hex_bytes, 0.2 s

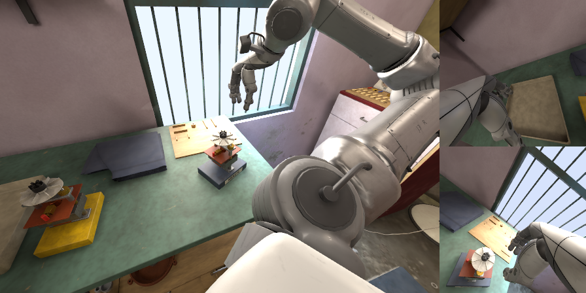R 63 202 460, -1 100 1, -39 -1 92, 37, tips 14 24 134, 25 77 135, 7 77 135, -11 43 71. L -600 222 118, 0 100 0, 81 0 -59, 104, tips 9 10 133, 25 -112 135, 6 -113 135, -11 -113 131. Base. Head -54 38. Camera 498, 0 62 78, 100 0 0

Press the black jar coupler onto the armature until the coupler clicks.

77D83A8098008008008CF7EF7B78017FA84D80080084D800800800800800800800800800800000800800800800800800800800800800800800800800800800800
